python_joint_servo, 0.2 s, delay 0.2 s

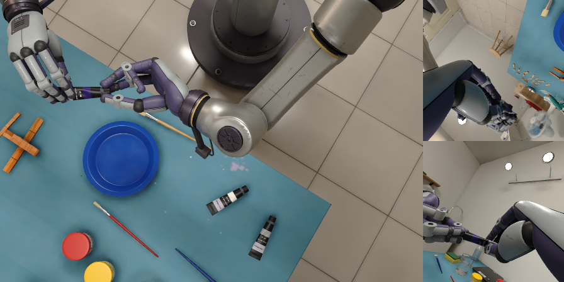R joints -3 57 84 -70 -61 35, 709 16 993, 36 79 -50, 35 38 86, 2, tips 17 38 137, 23 57 137, 6 57 137, -12 55 132. L joints 9 50 86 -113 -68 -64, 661 71 978, 67 -74 4, 67 63 39, 8, tips 16 -35 137, 23 -59 138, 5 -59 137, -11 -27 71. Camera 716 345 1683, -13 -10 -99, -61 79 0
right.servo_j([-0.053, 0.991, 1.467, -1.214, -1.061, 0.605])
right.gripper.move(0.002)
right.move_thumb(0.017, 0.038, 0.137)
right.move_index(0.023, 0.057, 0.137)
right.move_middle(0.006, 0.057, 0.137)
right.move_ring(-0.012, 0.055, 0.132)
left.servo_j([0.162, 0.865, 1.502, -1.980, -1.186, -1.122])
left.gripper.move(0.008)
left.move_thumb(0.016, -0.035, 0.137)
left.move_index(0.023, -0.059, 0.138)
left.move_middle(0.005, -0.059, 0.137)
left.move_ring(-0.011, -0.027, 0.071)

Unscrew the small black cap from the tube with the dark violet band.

right.servo_j([-0.053, 0.992, 1.464, -1.214, -1.062, 0.607])
right.gripper.move(0.000)
right.move_thumb(0.020, 0.065, 0.126)
right.move_index(0.022, 0.041, 0.130)
right.move_middle(0.005, 0.054, 0.136)
right.move_ring(-0.011, 0.051, 0.130)
left.servo_j([0.178, 0.923, 1.463, -1.913, -1.308, -1.002])
left.gripper.move(0.000)
left.move_thumb(0.017, -0.045, 0.134)
left.move_index(0.023, -0.054, 0.136)
left.move_middle(0.005, -0.054, 0.134)
left.move_ring(-0.011, -0.027, 0.070)
